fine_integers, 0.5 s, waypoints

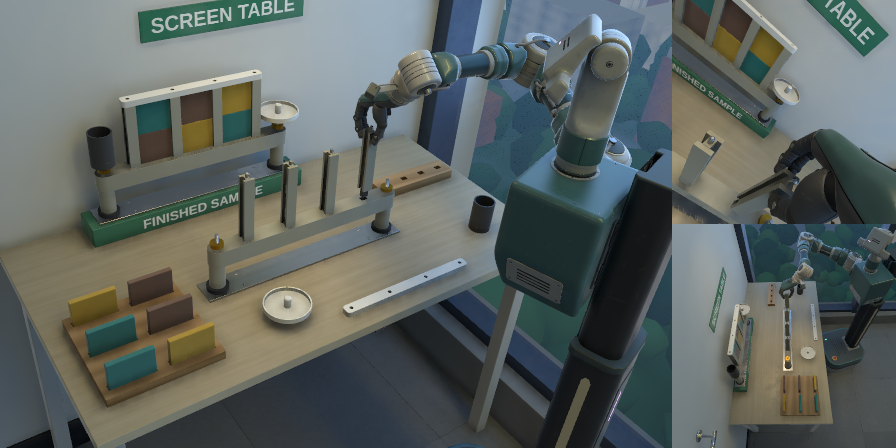R 535 -110 284, 3 -1 -100, 96 -27 3, 21, tips 15 30 124, 24 66 125, 6 65 125, -10 42 56, -22 42 51. Base. Camera -256 1100 1073, 47 -66 -58, -78 -62 7
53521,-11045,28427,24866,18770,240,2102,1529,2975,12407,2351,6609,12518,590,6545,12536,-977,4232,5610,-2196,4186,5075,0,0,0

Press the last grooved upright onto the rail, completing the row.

53611,-11040,27325,24532,18842,241,624,1633,4618,11894,2302,5883,12347,545,5703,12258,-991,4163,5629,-2133,4108,5138,0,-4,1
